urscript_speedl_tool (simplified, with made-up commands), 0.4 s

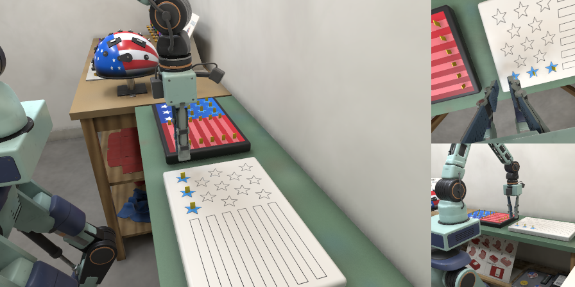R -79 346 583, 0 100 0, 28 0 -96, 24. Base. Camera 442, -1 50 87, 100 1 0

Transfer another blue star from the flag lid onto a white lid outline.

speedl(in_tool([0.038, -0.228, -0.015, 0.00, 0.00, 0.00]), a=5)
rq_move(211)
set_base([0.000, 0.000, 0.000])
